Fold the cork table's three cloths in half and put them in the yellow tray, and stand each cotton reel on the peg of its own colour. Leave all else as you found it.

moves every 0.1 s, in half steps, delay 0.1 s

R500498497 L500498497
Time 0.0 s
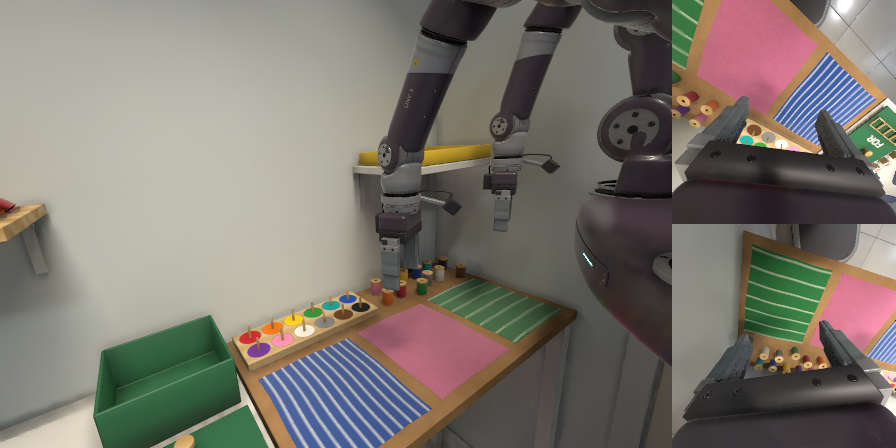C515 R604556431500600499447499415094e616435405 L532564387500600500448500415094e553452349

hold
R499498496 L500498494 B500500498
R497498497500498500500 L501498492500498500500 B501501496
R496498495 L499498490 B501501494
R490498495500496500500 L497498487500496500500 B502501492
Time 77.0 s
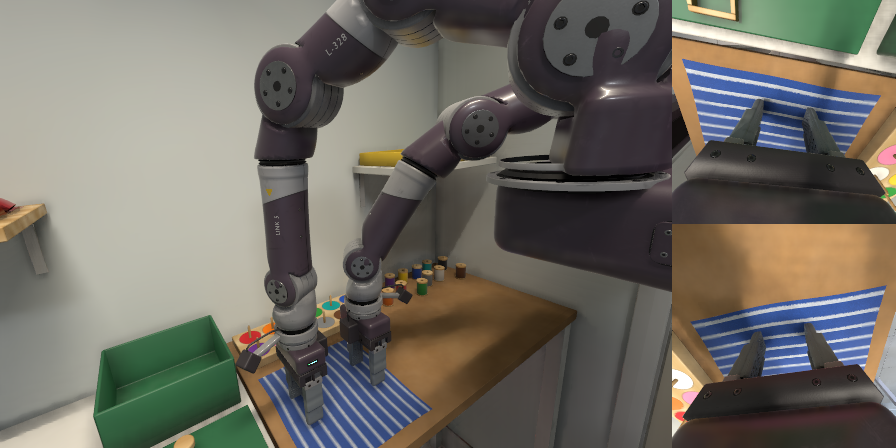C515 R513610376501600500554500416056e557499374 L484610358500600500446500584056e495483352

R503506500
hold
hold
R503502500501500502497 L502502499500500500497
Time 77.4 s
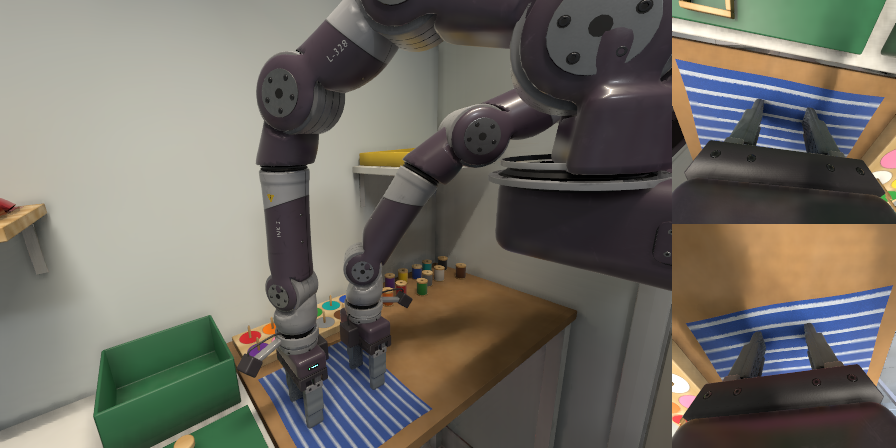C515 R513611376500600500554500416056e558501374 L484611358500600500446500584056e495485352

hold
R503502500500500500497 L503502500500500500497
hold
R501502502501500502497 L502502499500500500497
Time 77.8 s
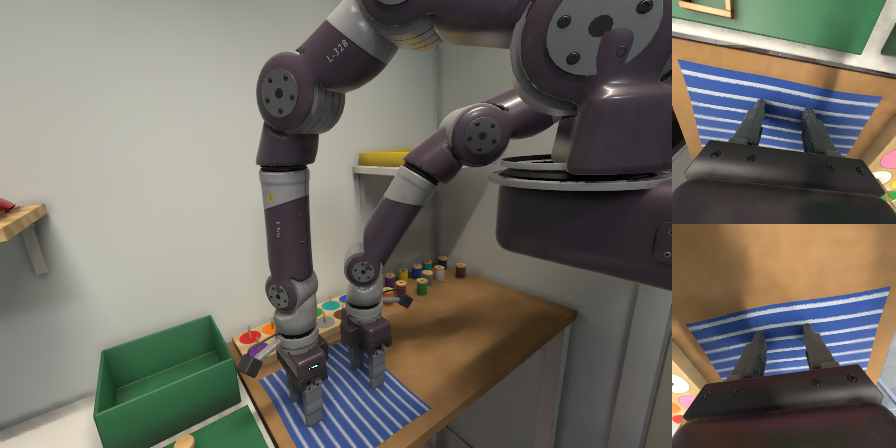C515 R513611376500600500554500416051e558501374 L483611358500600500446500584051e495485352

hold
R503502500503500500497 L503502500500500500497
hold
R501502502500500500497 L502502499500500500497
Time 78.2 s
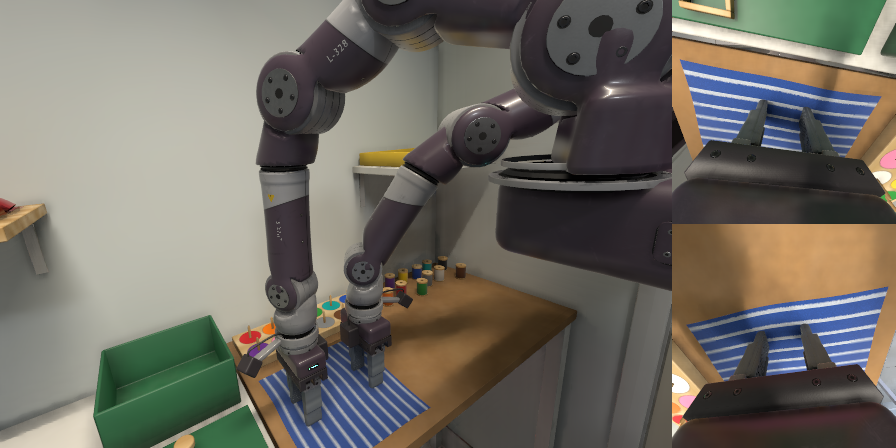C515 R513611376500600500554500416046e558501374 L483611358500600500446500584046e495485352

hold
R501502502501500502497 L503502500500500500497
hold
R503502500501500502497 L502502499500502500497
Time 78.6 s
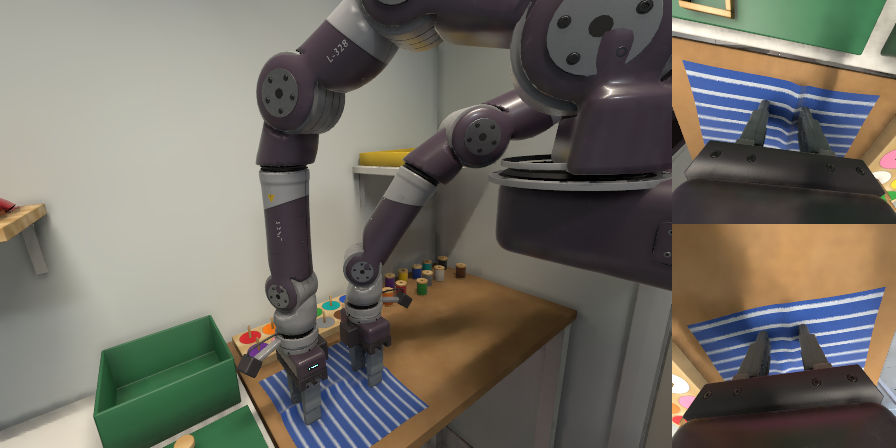C515 R513611376500600500554500416041e558501374 L483611358500600500446500584041e495485352

hold
R501502502500500500497 L503502500500500500497
hold
R501502502501500502497 L503502500500500500497
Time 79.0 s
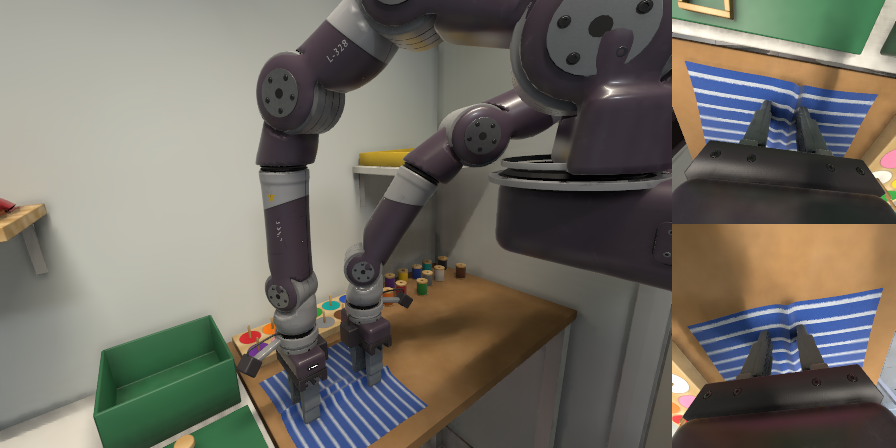C515 R513611376500600500554500416036e558501374 L483611358500600500446500584036e495485352

hold
R503502500501500502497 L502502499500500500497
hold
R501502502500500500497 L503502500500500500497
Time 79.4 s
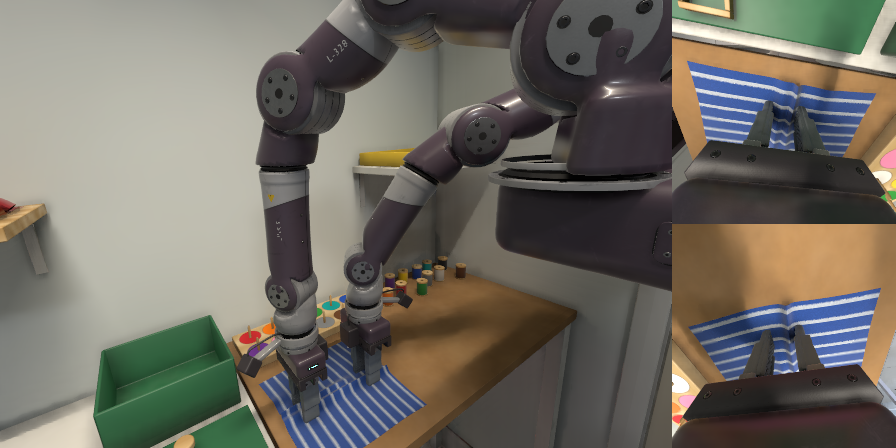C515 R513611376500600500554500416031e558501374 L483611358500600500446500584031e495485352

hold
R501502502501500502497 L502502499500500500497
hold
R503502500500500500497 L503502500500500500497
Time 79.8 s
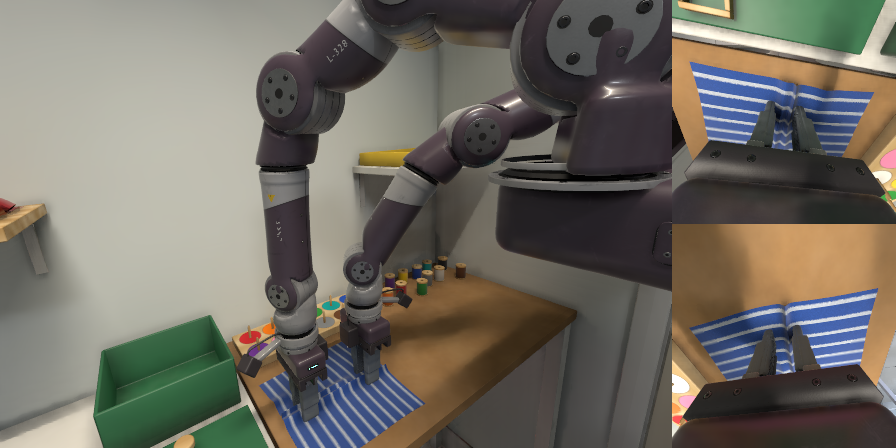C515 R513611376500600500554500416025e558501374 L483611358500600500446500584026e495485352

hold
R503502500503500500497 L502502499500500500497
hold
R503502500500500500497 L503502500500500500497
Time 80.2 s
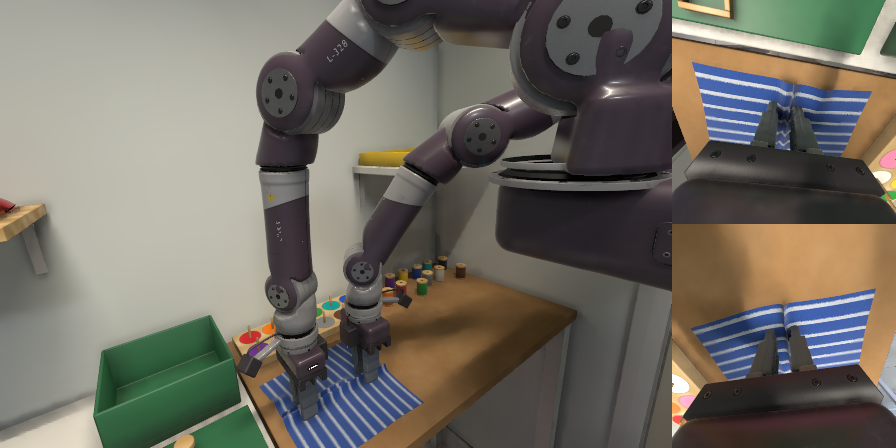C515 R513611376500600500554500416020e558501374 L483611358500600500446500584022e495485352

hold
R503502503500500500497 L503502500500500500497
hold
R503502500501500502497 L502502499500500500497
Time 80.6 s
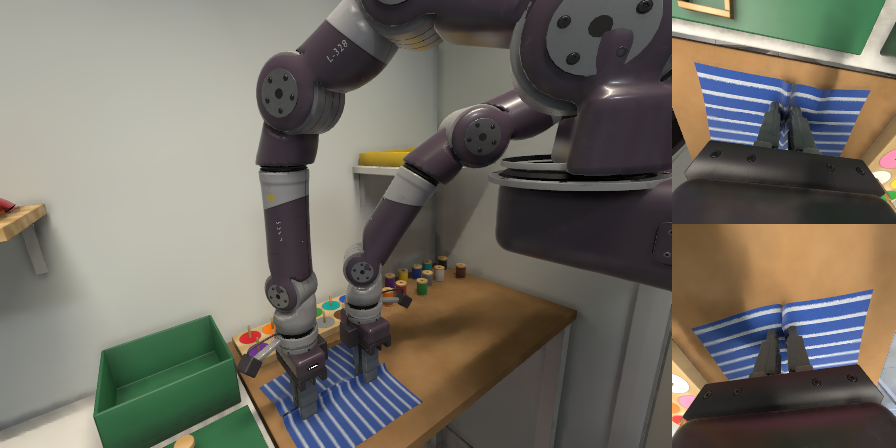C515 R513611376500600500554500416015e558501374 L483611358500600500446500584017e495485352

hold
R503502500500500500497 L503502500500500500497
hold
R503502500500500500497 L503502497500502500497
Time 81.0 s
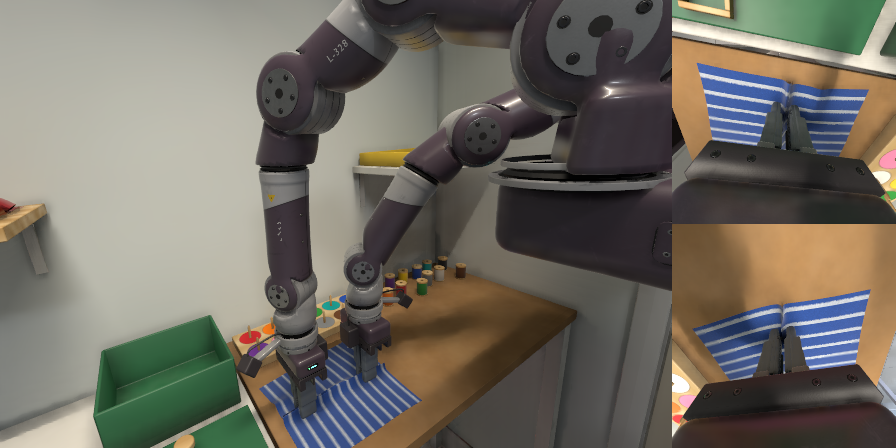C515 R513611376500600500554500416009e558501374 L483611358500600500446500584012e495485352

hold
L503502500500500500497
hold
hold
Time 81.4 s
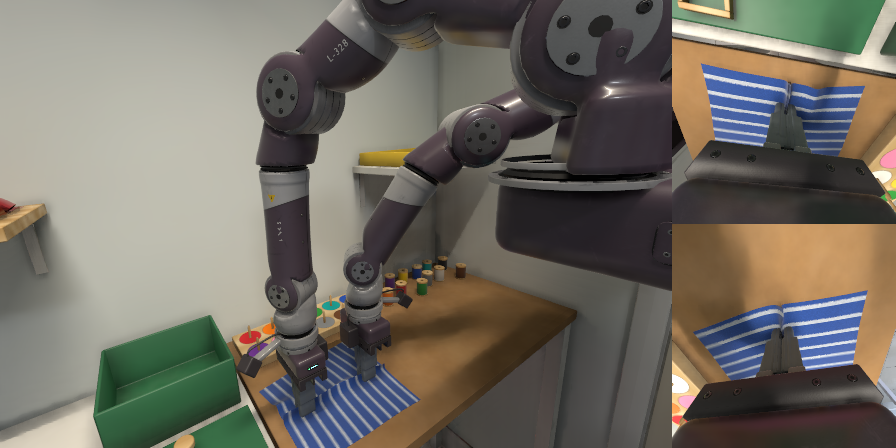C515 R513611376500600500554500416004e558501374 L483611358500600501446500584003e495485352

R503502503501500502497
hold
L503502500500500500496
hold
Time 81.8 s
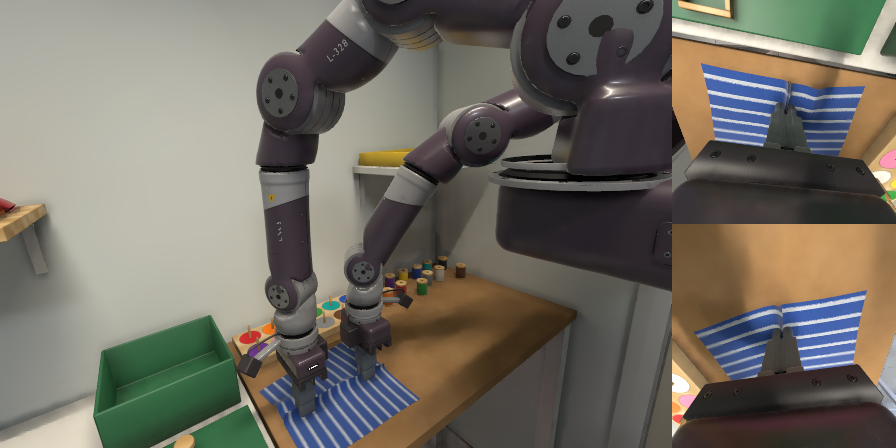C515 R513611376500600500554500416002e558501374 L483611358500600501446500584003e495485352

hold
R501496502500500500508 L502502499500500500508
R501492502
R503492500
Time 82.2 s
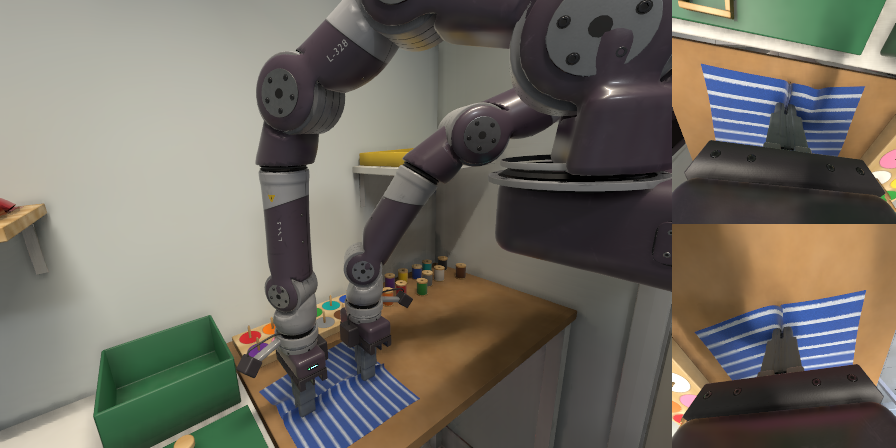C515 R513611376500600500554500416002e558500374 L483611358500600501446500584003e495485352

hold
hold
hold
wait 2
R500498503500500500522
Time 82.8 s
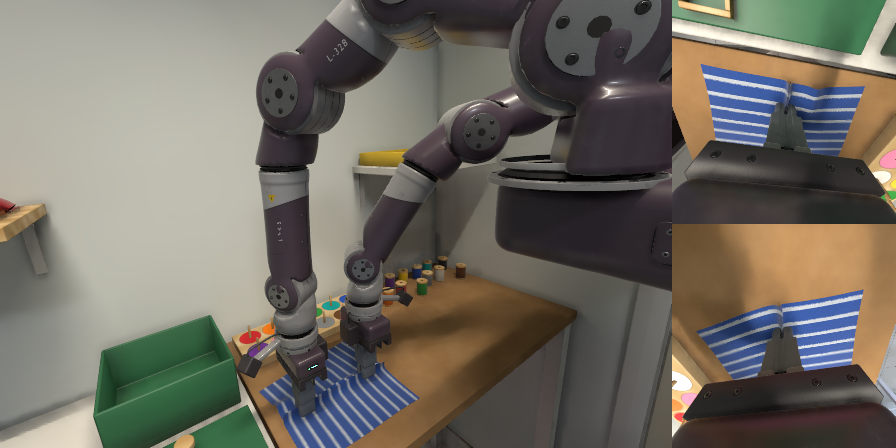C515 R513610376500600500554500416002e558499374 L483611358500600501446500584003e495485351

R498498507
R496498508
R496498508
R498498507
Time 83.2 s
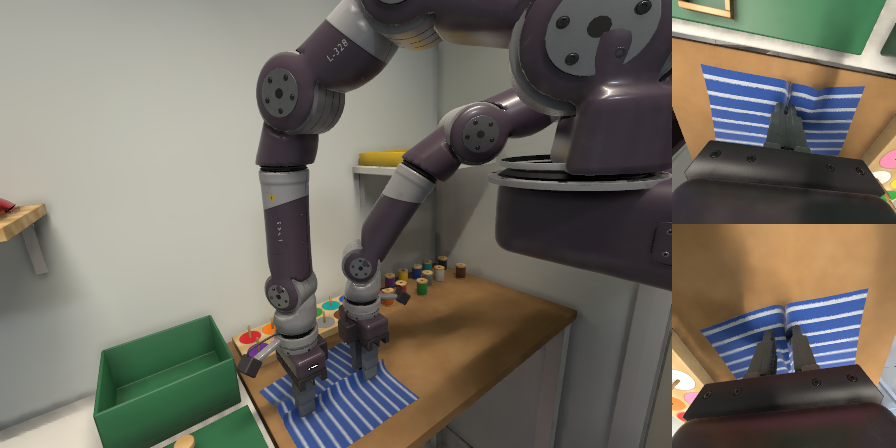C515 R512610377500600500554500416024e558500375 L483611358500600501446500584003e495485351

R498498504
hold
hold
hold
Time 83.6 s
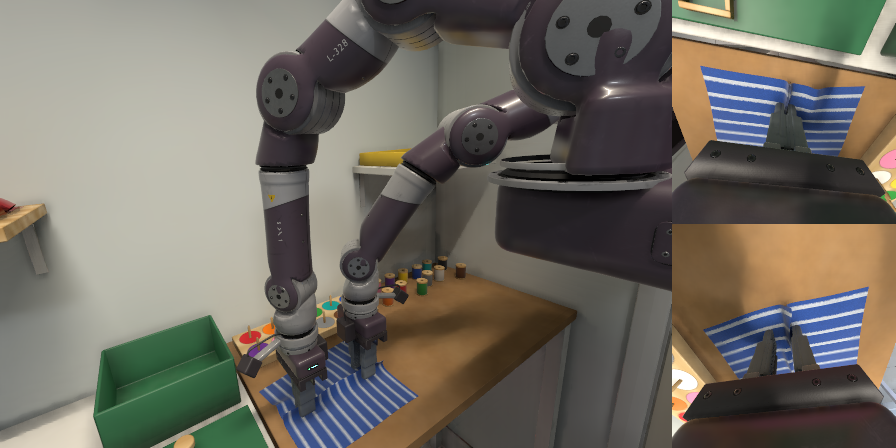C515 R511610378500600500554500416024e558501375 L483611358500600501446500584003e495485351

R501502502
R500508503
R501508502
R503506500
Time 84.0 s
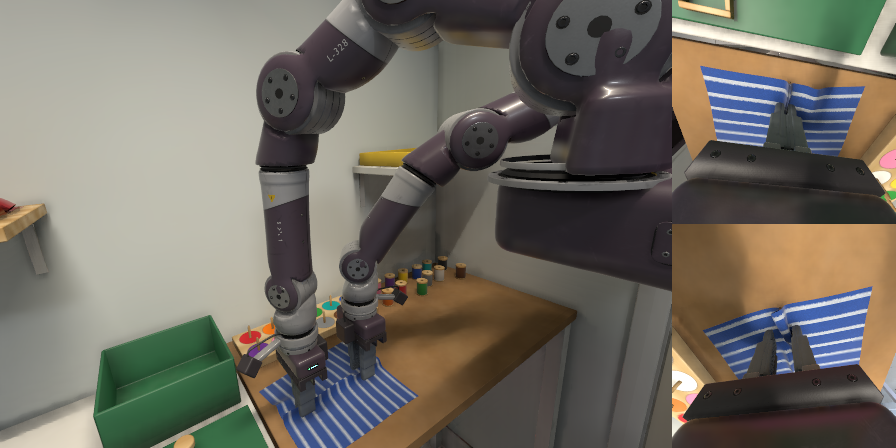C515 R511611378500600500554500416024e558502375 L483611358500600501446500584003e495485351

hold
R503504500
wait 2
R503504500501500502497
R504504499
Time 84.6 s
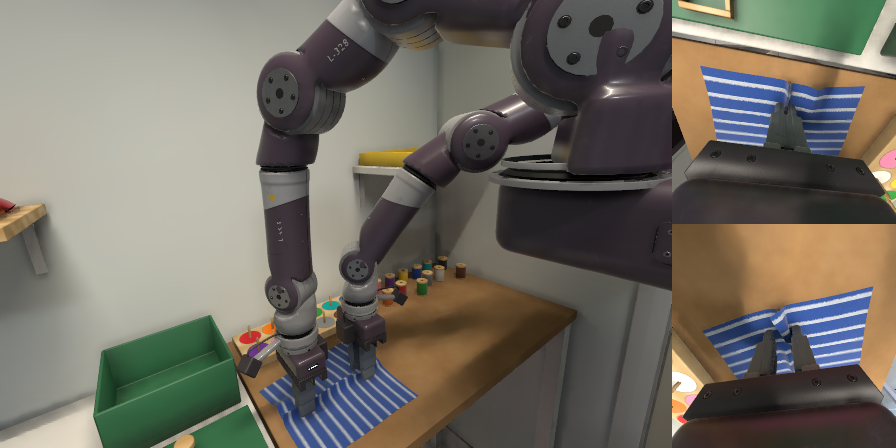C515 R511611378500600500554500416024e558503375 L483611358500600501446500584003e495485351

R505504496500500500497
R506504495
R508504494500500500497
R509504492
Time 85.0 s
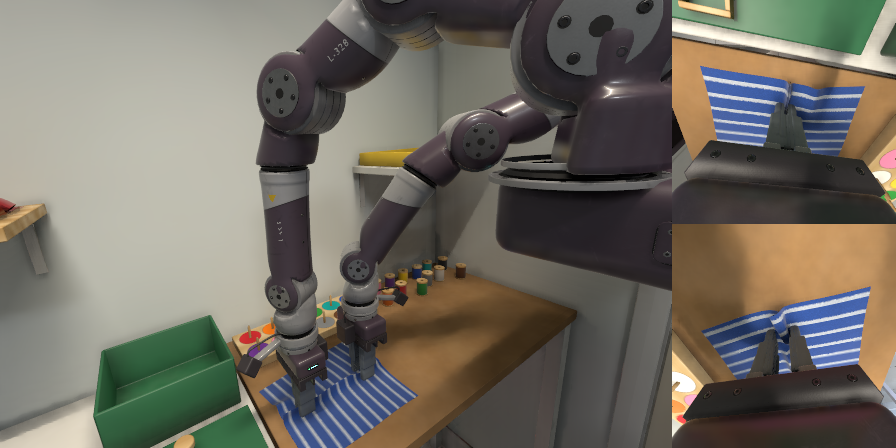C515 R511611378500600500554500416019e558502375 L483611358500600501446500584003e495485351

R509504492500500500497
R509504492
R509506492502500499497
R509506492
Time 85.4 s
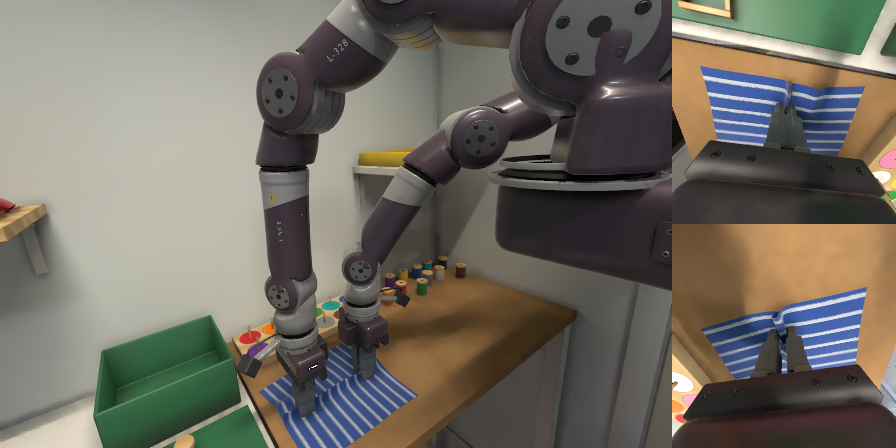C515 R512611377500600500554500416013e558501375 L483611358500600500446500584003e495485351

R508506494500500500497
hold
R506506498499500498497
hold
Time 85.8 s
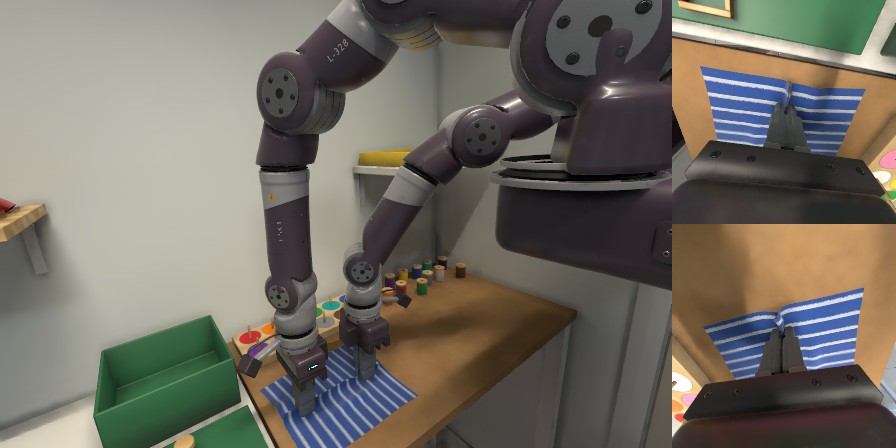C515 R512611376499600501554501416006e558501374 L483611358500600501446500584003e495485351

hold
R506492498 L503488500500500500506
R506476498 L503474500
R504454499500500500506 L504456499
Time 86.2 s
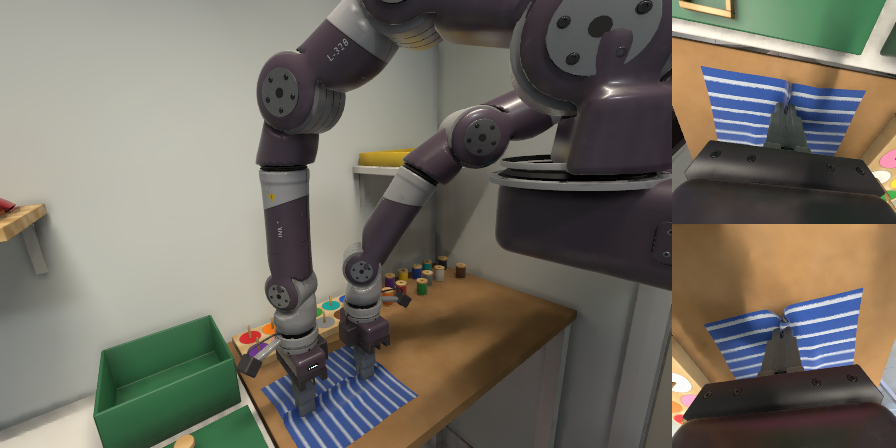C515 R513611376500600500554500416002e558501374 L483610358500600501446500584003e495484351

R504440499 L506442498
R506436498 L506436498
R504436499 L504438499
R504438502 L503440500
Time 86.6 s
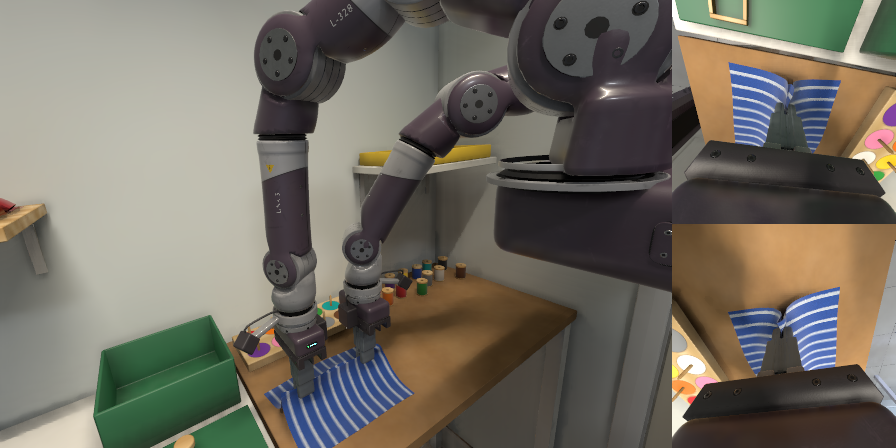C515 R513600376500600500554500416002e556488374 L484599358500600501446499584003e497473351

R504438502 L504440502
R510440505500498500500 L511440504
R518442509 L516442507
R524444513 L525444511
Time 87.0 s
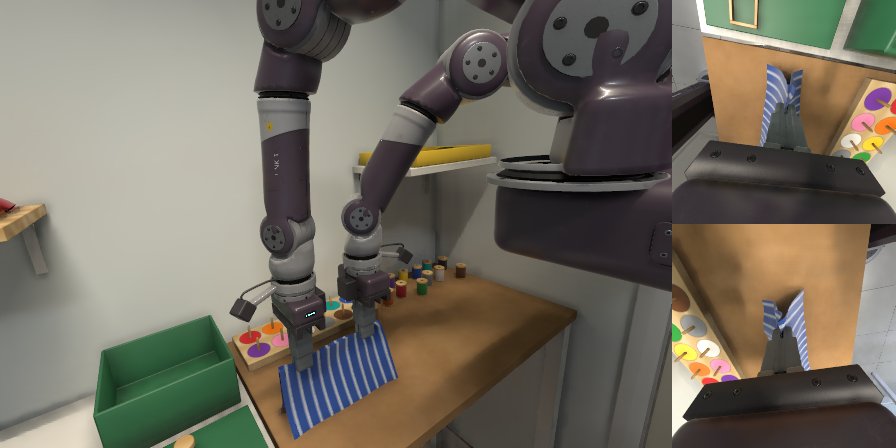C515 R514587377500600500554501416002e557475374 L485587358500600501446499584003e499461350

R529444515 L527446514
R530446517 L529446515
R530448517 L530446517499498498500
R530448517500498497500 L530446517
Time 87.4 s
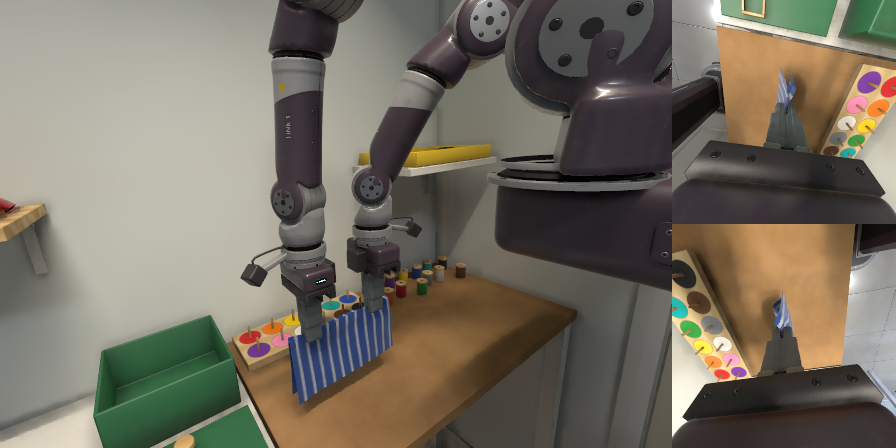C515 R519575380499600500554501416002e560462376 L490575361500600501446499584003e505451351

R530446517 L529446515500498500500
R528446518502498499500 L530446514
R530448517 L531448515
R529452515 L529452515
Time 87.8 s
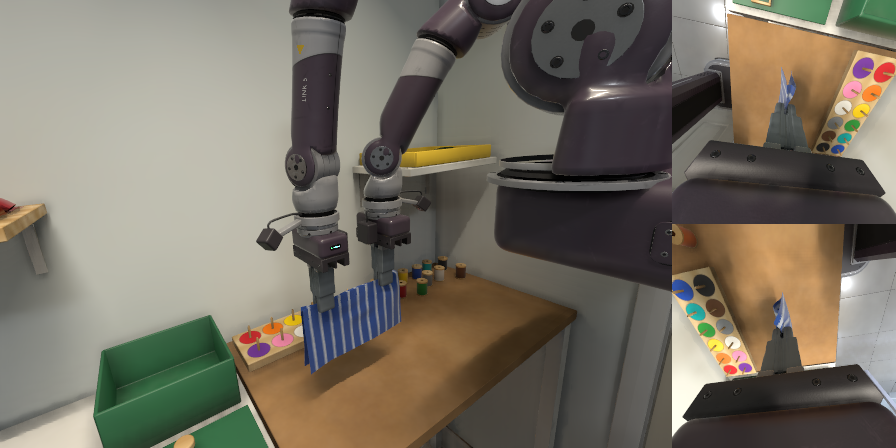C515 R524564383500600501555501417002e565451379 L496564365500600500445499583003e513440351

R524456513 L524456513499498498500
R519466510500498500500 L519466510
R515476508 L514476507
R510486505 L508486504
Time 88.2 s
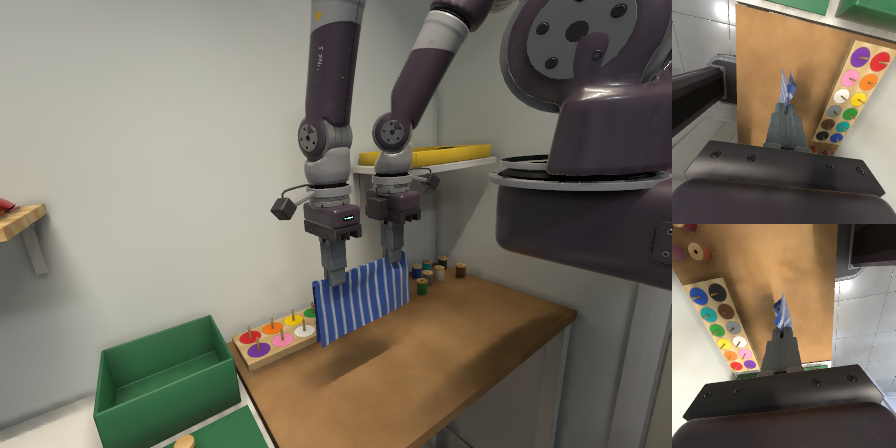C515 R529555386500600501556501417002e570442380 L501555367500600500444500583003e520433350

hold
hold
hold
hold
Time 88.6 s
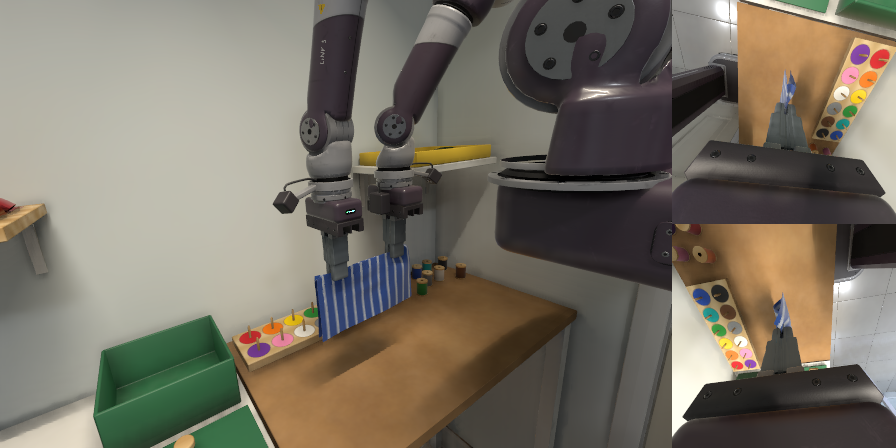C515 R530554387500600501556501417002e571441380 L501554368500600500444500583003e521432350

R514486507 L514486507503500503500
R524474516504500502500 L524474516504500505500
R538462526507500505500 L538460526507500505500
R546452529508500504500 L544452531508500504500
